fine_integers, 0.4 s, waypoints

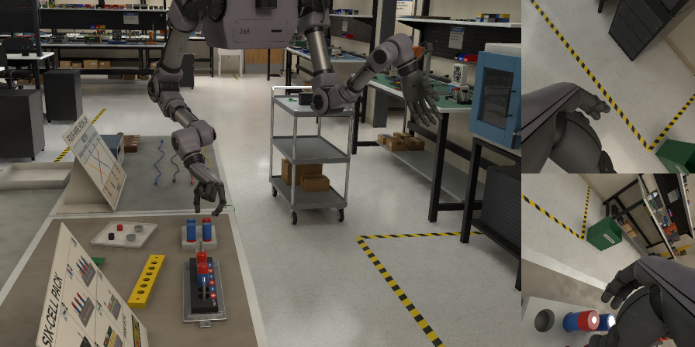R 266 -293 93, 22 -31 -92, 81 59 0, 42, tips 15 18 124, 23 75 125, 5 76 125, -11 40 66, -27 38 59. L 526 349 388, 81 -4 -58, 45 -61 66, 96, tips 15 12 123, 26 -105 124, 5 -106 125, -16 -106 122, -40 -102 103. Base. Camera 1660 -983 672, -81 51 -29, 53 85 2
26557,-29335,9338,12629,24801,-2520,4236,1482,1801,12446,2304,7523,12523,500,7551,12545,-1127,3965,6555,-2711,3792,5948,52620,34853,38835,22202,10700,11084,9600,1500,1202,12307,2592,-10543,12444,500,-10619,12530,-1612,-10640,12166,-3973,-10205,10317,0,0,0

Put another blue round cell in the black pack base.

26540,-29454,6294,12640,24808,-2520,4240,1491,1796,12447,2319,7525,12521,500,7555,12541,-1145,4030,6496,-2738,3785,5957,52622,34863,38844,22203,10699,11085,9600,1500,1195,12310,2592,-10540,12445,500,-10616,12531,-1612,-10642,12165,-3973,-10204,10318,1,1,0
